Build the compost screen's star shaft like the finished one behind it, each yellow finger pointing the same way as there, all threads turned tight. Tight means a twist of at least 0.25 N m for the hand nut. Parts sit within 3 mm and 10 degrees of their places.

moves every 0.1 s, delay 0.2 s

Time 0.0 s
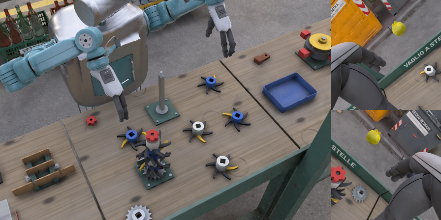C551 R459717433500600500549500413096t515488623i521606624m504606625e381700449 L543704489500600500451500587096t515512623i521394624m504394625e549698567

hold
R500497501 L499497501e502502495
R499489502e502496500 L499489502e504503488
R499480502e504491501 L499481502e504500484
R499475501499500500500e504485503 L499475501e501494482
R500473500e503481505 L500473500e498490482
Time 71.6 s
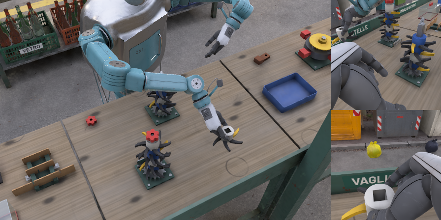C551 R555775447562579498497500400027t515517624i515573625m506545563e454721469 L544762548438578506509500600038t515490624i515417625m506457574e579749637

R503472513500481500500
R503471512500481499500
R503472512500481500500
R503472513500481500500
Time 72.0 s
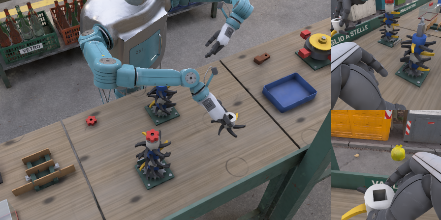C551 R556761454559579517528500404027t515517624i515573625m506545563e448717468 L544762548438578506509500600038t515490624i515417625m506457574e579749637

R504472514500481500500
R504474517500481500500
R505477520500481500500
R505481523500481500500
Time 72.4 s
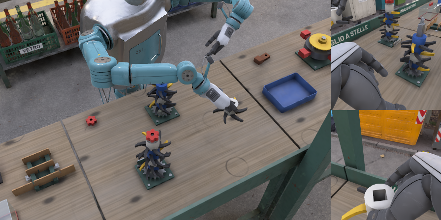C551 R557751459553579531551500414027t515517624i515573625m506545563e446716468 L544762548438578506509500600038t515490624i515417625m506457574e579749637

R506485525500481500500
R506489527500481500500
R507493529500481500500
R507496529500482500500
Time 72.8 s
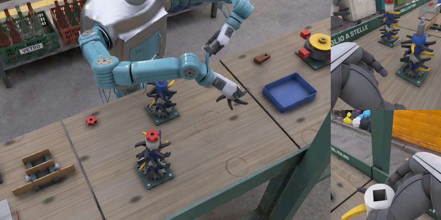C551 R559741469542579545573500431027t515517624i515573625m506545563e449717468 L544762548438578506509500600038t515490624i515417625m506457574e579749637

R506499528500483500500
R505500523500486500500
R504501516500490500500
R502501508500495499500
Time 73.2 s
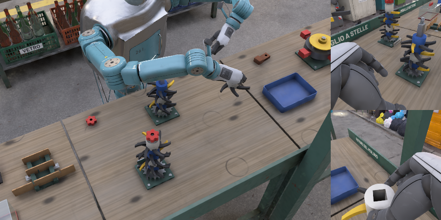C551 R562738483527579555590500456027t515517624i515573625m506545563e456720470 L544762548438578506509500600038t515490624i515417625m506457574e579749637

hold
R500500500501500500500
hold
Rt503521496
